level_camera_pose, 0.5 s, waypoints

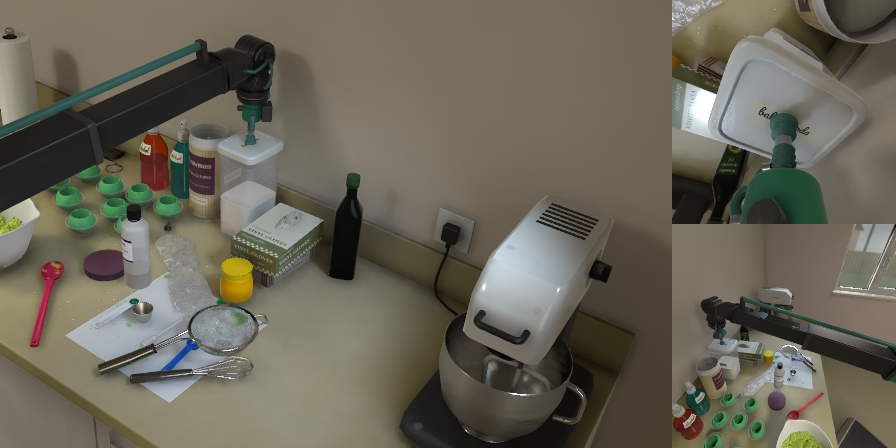R -113 727 1439, -1 100 0, -16 0 99, 0. Camera 948, 5 54 84, 100 -9 0
R472682610499600500484500599000

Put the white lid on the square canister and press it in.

R472687610500600500484500599000
